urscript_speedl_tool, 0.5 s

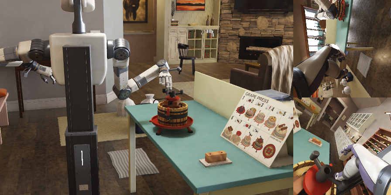R 134 437 1856, 2 88 -47, 4 -47 -88, 78, tips 14 1 124, 24 93 126, 6 94 126, -10 40 66, -21 40 59. L -662 433 2093, 10 78 62, -99 2 13, 32, tips 15 -23 125, 23 -70 125, 7 -71 126, -10 -40 66, -22 -39 60. Base. Camera 714, 0 25 97, 100 0 0

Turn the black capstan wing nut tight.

speedl(in_tool([0.058, -0.067, -0.033, 0.00, 0.00, 0.00]), a=5) # right
rq_move(38) # right
set_thumb([0.000, 0.000, 0.000]) # right
set_index([0.000, 0.000, 0.000]) # right
set_middle([0.000, 0.000, 0.000]) # right
set_ring([0.000, 0.000, 0.000]) # right
set_little([0.000, 0.000, 0.000]) # right
speedl(in_tool([0.000, 0.000, 0.000, 0.00, 0.00, 0.00]), a=5) # left
rq_move(170) # left
set_thumb([0.000, 0.000, 0.000]) # left
set_index([0.000, 0.000, 0.000]) # left
set_middle([0.000, 0.000, 0.000]) # left
set_ring([0.000, 0.000, 0.000]) # left
set_little([0.000, 0.000, 0.000]) # left
set_base([0.000, 0.000, 0.000])
